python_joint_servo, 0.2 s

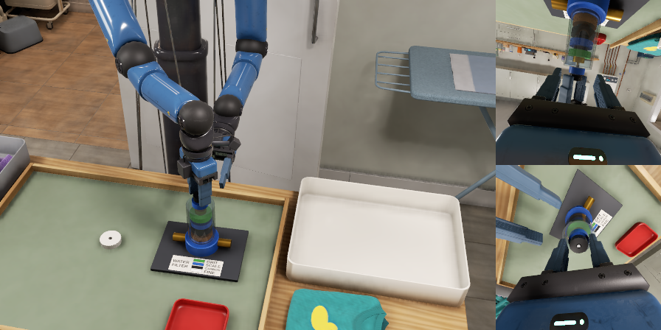R joints -32 45 55 0 -100 90, 588 106 199, 0 -1 -100, 84 54 0, 41. L joints -12 -18 112 2 -24 -2, 520 122 186, 92 -20 -34, 22 98 0, 62. Torso joints 832. Base. Camera 1611 207 1134, -77 1 -64, 0 100 1
right.servo_j([-0.565, 0.785, 0.954, -0.003, -1.743, 1.570])
right.gripper.move(0.041)
left.servo_j([-0.205, -0.320, 1.955, 0.028, -0.416, -0.030])
left.gripper.move(0.062)
torso.move(0.832)
base.move(0.000, 0.000, 0.000)

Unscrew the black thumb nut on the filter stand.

right.servo_j([-0.567, 0.781, 0.961, -0.007, -1.741, 2.042])
